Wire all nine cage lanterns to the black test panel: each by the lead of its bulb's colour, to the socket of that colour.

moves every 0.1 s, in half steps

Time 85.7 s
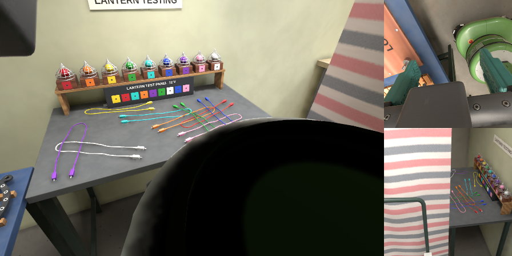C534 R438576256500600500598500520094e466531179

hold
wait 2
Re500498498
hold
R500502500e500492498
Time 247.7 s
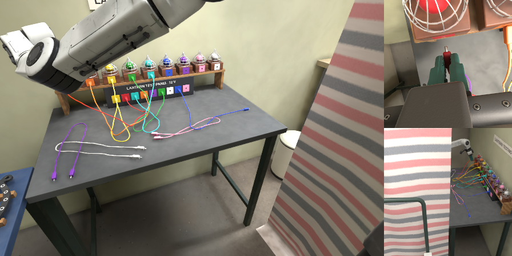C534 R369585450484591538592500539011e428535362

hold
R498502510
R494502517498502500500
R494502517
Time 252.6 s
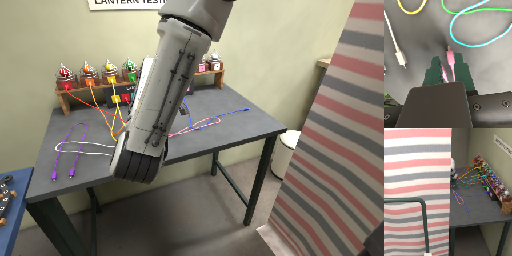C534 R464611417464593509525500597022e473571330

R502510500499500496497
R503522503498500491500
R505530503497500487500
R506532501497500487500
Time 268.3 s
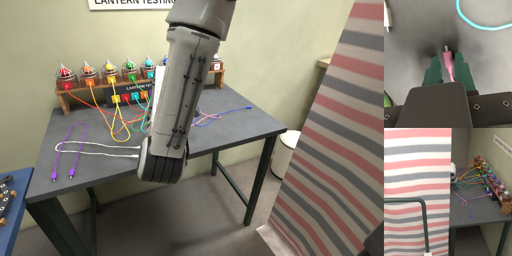C534 R474620416467595499498500600023e484576333

R500510500500500498500
R500502500
hold
R500498500500500500477
hold
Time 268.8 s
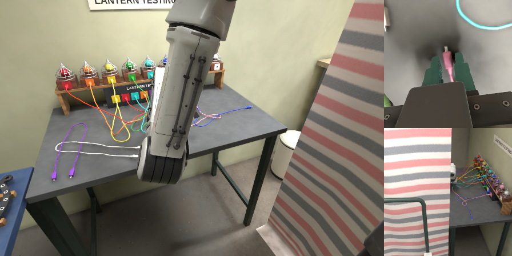C534 R474620416468595499498500600023e484576333

hold
hold
hold
hold
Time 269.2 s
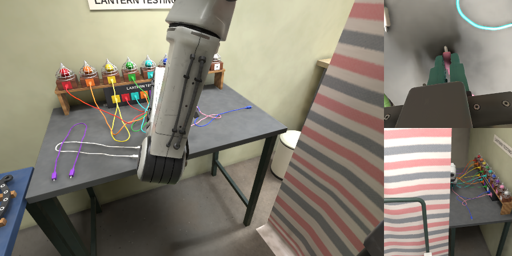C534 R474620416468595499498500600011e484576333

hold
hold
Re489498502
Re470492504
Re456486504
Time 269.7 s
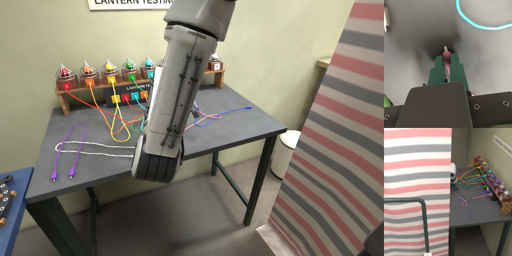C534 R474620416468595499498500600011e481576333

R500500500e451484507
Re448482511
Re446480512
Re444478514
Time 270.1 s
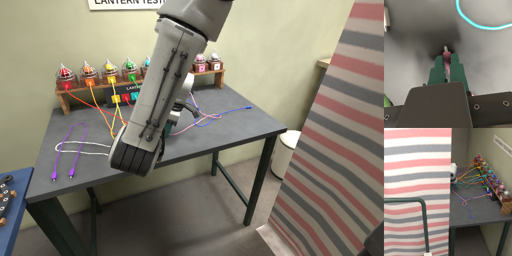C534 R474620416468595499498500600011e470572336

Re445476516
Re444472520
Re444470522
Re445468526
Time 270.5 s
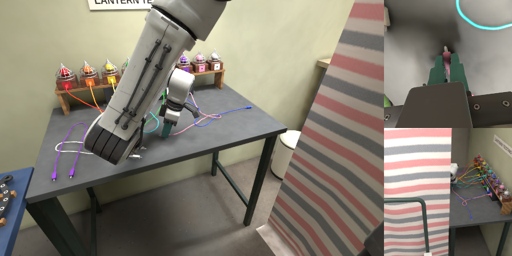C534 R474620416468595499498500600011e458566340

Re446466529
Re448464531
Re449462535
Re450460538
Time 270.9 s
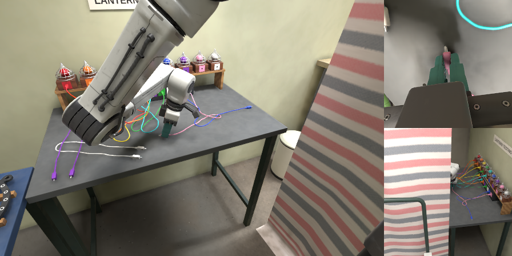C534 R474620416468595499498500600011e447558346

Re454458541
Re457456544
Re459456546
Re462454549
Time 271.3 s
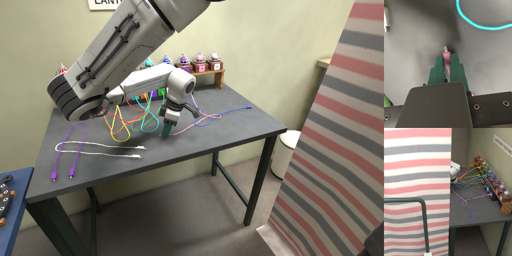C534 R474620416468595499498500600011e437549356

Re466452552
R502500500e470450553
Re475452554
R502488502e483464539
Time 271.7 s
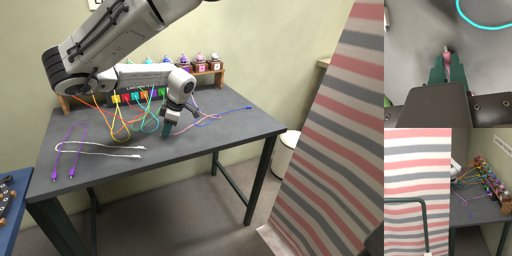C534 R474620416468595499498500600011e431539367

R503470507e487476520
R505448515500506500500e490478516
R509430525500514502500e489470528
R519418541500520502500e494466552
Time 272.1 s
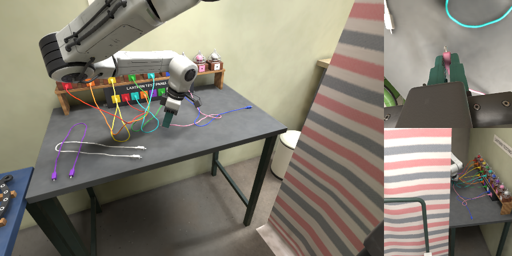C534 R475608420468595501505500600011e428533372

R529410560502528502500e498450580
R542416575501534504500e508450598
R550430585501538504500e522454603
R557446593502540502500e533462600
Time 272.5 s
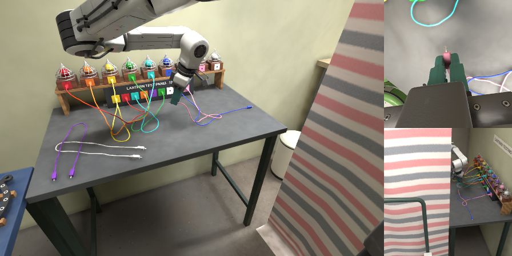C534 R485591437467594510530500595011e430523391

R560458598502542502500e538466593
R562468598502544502500e544470586
R564476599503544503500e548472579
R565480601503544503500e548476570
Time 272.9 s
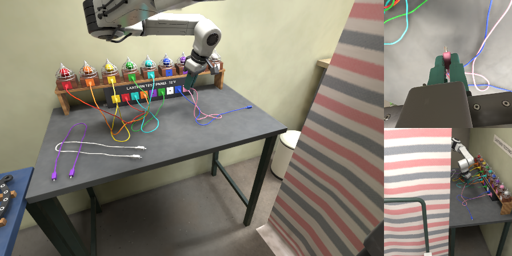C534 R498585458470593521559500581011e440516411

R565484603503544503500e551476565
R562484605504542501500e551488555
R560486606504542501500
R553492609504540501500
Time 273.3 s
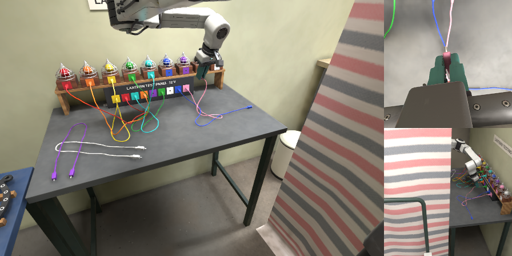C534 R512582481477592531581500559011e451513423

R548494614504536501500
R534502610504530501500
R518510602504524501500e543494528
R505514587502516500500
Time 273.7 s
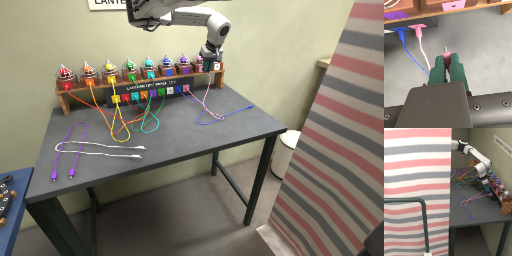C534 R518583503483591537591500541011e463512432

R498516571
R495516550502502498500
R490514533
R492508517
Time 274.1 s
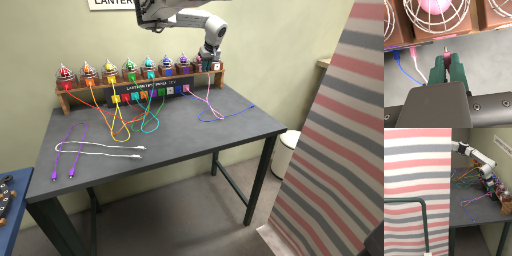C534 R518586513485591538592499539011e469513434

hold
hold
R498500500
hold
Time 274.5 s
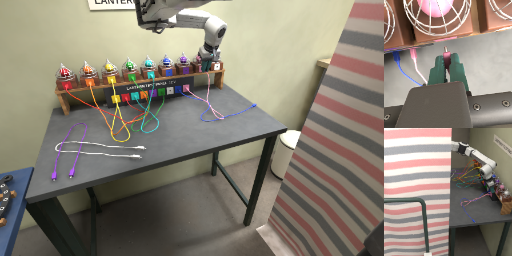C534 R517586514485591538592499539011e469513434

hold
R499498504500500502500
R500498510
R500498510
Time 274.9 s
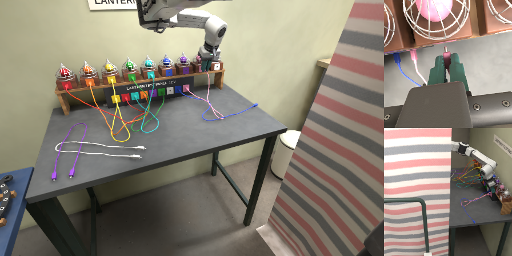C534 R517586515484591538592500539011e470513435

R496500509
R496500509
R495500511
R495498513
